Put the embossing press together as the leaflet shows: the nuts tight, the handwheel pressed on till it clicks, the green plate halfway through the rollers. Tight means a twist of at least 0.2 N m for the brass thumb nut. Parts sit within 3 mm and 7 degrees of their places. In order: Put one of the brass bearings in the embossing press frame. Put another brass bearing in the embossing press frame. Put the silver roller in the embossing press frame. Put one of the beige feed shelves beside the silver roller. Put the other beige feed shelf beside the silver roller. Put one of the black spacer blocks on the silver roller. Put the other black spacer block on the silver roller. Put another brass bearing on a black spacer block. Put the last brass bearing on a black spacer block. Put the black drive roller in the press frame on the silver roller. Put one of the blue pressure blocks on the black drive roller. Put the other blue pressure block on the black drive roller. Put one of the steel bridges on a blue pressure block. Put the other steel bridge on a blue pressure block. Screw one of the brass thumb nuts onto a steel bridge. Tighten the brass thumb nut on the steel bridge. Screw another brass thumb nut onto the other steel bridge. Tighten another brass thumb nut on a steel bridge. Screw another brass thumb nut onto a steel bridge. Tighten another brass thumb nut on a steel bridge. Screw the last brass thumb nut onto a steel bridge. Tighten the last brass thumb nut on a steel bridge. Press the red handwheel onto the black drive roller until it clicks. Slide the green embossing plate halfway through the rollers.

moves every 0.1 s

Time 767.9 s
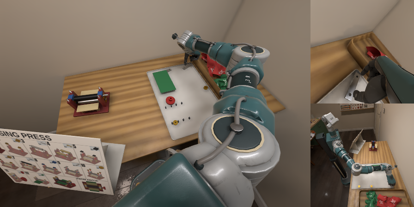C559 R560633413502600500579498561027t515518625i515576626m506544575r490540566l478539559e575564323 E464558

R499508499
R499516498500501500500
R499517498
R500513499
R500507498
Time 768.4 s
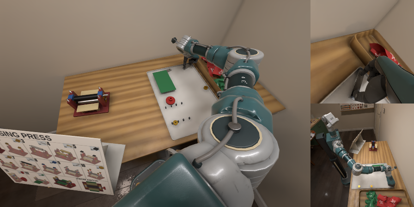C559 R560639413502600500580498561027t515518625i515576626m506544575r490540566l478539559e574567324 E464558

R500505498
R500505497499497500500
R500505495499494500500
R500504493500490499500
R500504491501487499500t498499500
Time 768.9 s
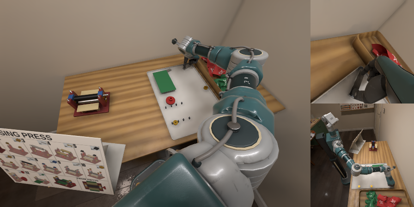C559 R560639412501600500573499568024t518521624i515576626m506544575r490540566l478539559e576566323 E464558

R500504489500486499500
R500504489500486499500t496496500
R500504490500487499500t495495500
R499503491500489499500t495495500
Rt495495500i500498499
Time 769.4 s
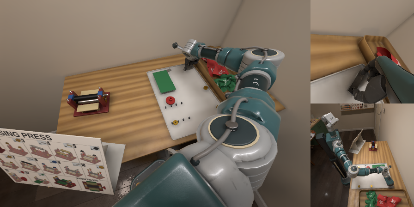C559 R560639408501600500558499582025t516520624i515577626m506544575r490540566l478539559e583564318 E464558

R500502496t495495500
R500497497t496495501i500498500
R500491497t499498501i500498500m500500499
R500481498t502508500i501493500m500500498l501500499
R500475498t503503500i500501500m500500499l501500500
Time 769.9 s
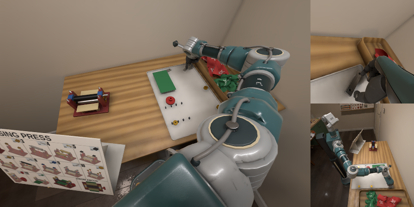C559 R560635408502600500557499582022t514520624i516572625m506544573r490540566l479539559e584562317 E464558

R499481498500499500500i500502500m500500501
Rm500500501r500500501l500500501
hold
Rt500499500
R500498499
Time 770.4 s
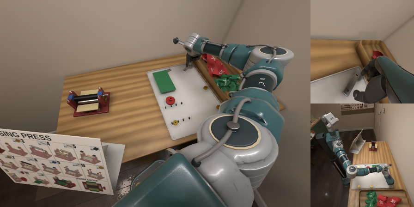C559 R560632408502600500556499583026t515519624i515575625m506544574r490540566l479539560e585561316 E464558

R500490499
R500481499
R500475498
R500476498
R500484498
